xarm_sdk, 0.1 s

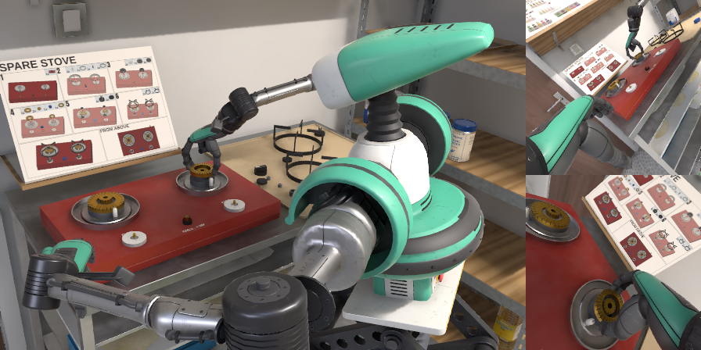R 564 -143 113, 2 -3 -100, 100 4 2, 58, tips 15 10 124, 24 83 126, 6 83 125, -10 42 56, -22 42 51. L 479 382 120, 23 -32 -92, -52 76 -39, 90, tips 15 6 125, 21 -99 126, 4 -99 125, -12 -100 122, -28 -99 104. Base. Camera -115 938 729, 38 -81 -44, -89 -44 5
right.set_servo_cartesian([564.4, -143.1, 113.2, 178.8, 1.7, 92.3])
right.set_gripper_position(514)
right.move_thumb(15.2, 10.1, 124.3)
right.move_index(23.5, 83.0, 125.5)
right.move_middle(6.2, 83.3, 125.2)
right.move_ring(-10.0, 42.0, 56.2)
right.move_little(-21.9, 42.0, 51.2)
left.set_servo_cartesian([478.5, 381.7, 120.3, -156.9, 0.4, -145.3])
left.set_gripper_position(796)
left.move_thumb(15.4, 5.7, 124.8)
left.move_index(21.0, -99.5, 125.7)
left.move_middle(4.1, -98.8, 125.2)
left.move_ring(-12.4, -99.9, 121.6)
left.move_little(-28.0, -99.3, 104.4)
base.move(0.0, 0.0, 0.0)

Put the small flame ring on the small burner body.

right.set_servo_cartesian([563.5, -143.0, 106.9, 178.8, 1.7, 92.3])
right.set_gripper_position(385)
right.move_thumb(15.5, 27.4, 122.5)
right.move_index(22.7, 74.0, 124.4)
right.move_middle(6.2, 73.3, 122.2)
right.move_ring(-10.0, 42.1, 55.9)
right.move_little(-21.6, 42.1, 51.3)
left.set_servo_cartesian([478.5, 381.7, 120.6, -156.9, 0.4, -145.3])
left.move_thumb(15.4, 5.9, 124.9)
left.move_index(21.0, -99.6, 125.6)
left.move_middle(4.1, -99.0, 125.2)
left.move_ring(-12.4, -99.7, 121.6)
left.move_little(-28.1, -99.9, 104.7)
